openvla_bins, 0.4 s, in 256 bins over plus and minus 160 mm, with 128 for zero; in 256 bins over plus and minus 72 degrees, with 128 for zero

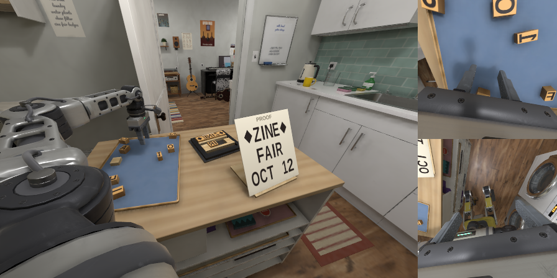R 299 -3 -26, 0 85 52, 71 37 -60, 110. L -301 0 655, 0 85 53, 1 53 -85, 45. Base. Head 45 32. Camera 413, 0 -85 -52

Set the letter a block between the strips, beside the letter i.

128 128 128 128 128 128 255 57 137 126 128 139 134 104 128 128 128 128 128
